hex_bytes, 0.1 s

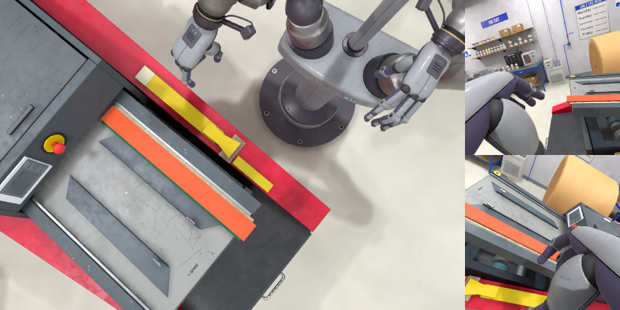R -78 860 258, 11 99 -9, -78 3 -63, 40, tips 17 8 137, 26 94 139, 5 36 98, -11 30 88. L 314 800 180, -48 85 -21, 27 36 89, 106, tips 17 12 136, 28 -115 137, 5 -116 138, -18 -116 134. Camera 2075, -1 100 6, 100 1 0

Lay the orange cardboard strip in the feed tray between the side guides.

86B8FC8928108717D9B0B80089D8007EF7618018007EA7DF8018017E8800800800800800800000800800800800800800800800800800800800
